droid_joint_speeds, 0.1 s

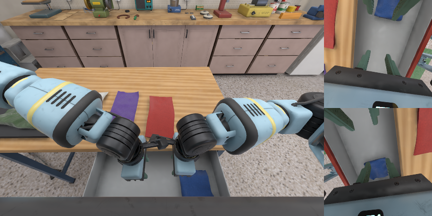R joints 100 27 -93 131 74 -83 14, 309 -45 904, 0 14 -99, 100 0 0, 43. L joints 124 25 -117 134 80 -58 19, 298 59 904, -1 -16 -99, -100 1 1, 43. Torso joints 445. Base. Head 0 49. Camera 169 0 1356, 66 0 -75, 0 -100 0

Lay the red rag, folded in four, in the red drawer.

[0.13, 0.02, 0.16, -0.27, 0.27, -0.03, -0.31, 0.58, 0.12, 0.11, 0.13, -0.27, 0.41, -0.05, -0.50, 0.58, 0.000, 0.000, 0.000, 0.00, 0.00, 0.00]
